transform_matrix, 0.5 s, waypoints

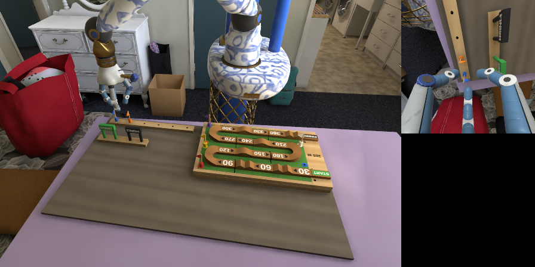R 312 -444 117, 0 0 -100, 73 -69 0, 38, tips 0 -27 147, 24 13 146, -23 13 146. Base. Camera 1018 -97 594, -76 -5 -65, -7 100 0
matrix: 0.689 0.725 -0.004 0.312 0.725 -0.689 0.001 -0.444 -0.002 -0.004 -1.000 0.117; gripper: 0.038; thumb: 0.000 -0.027 0.147; index: 0.024 0.013 0.146; middle: -0.023 0.013 0.146
base: 0.000 0.000 0.000

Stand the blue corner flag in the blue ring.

matrix: 0.601 0.799 -0.007 0.291 0.799 -0.601 -0.004 -0.476 -0.007 -0.003 -1.000 0.091
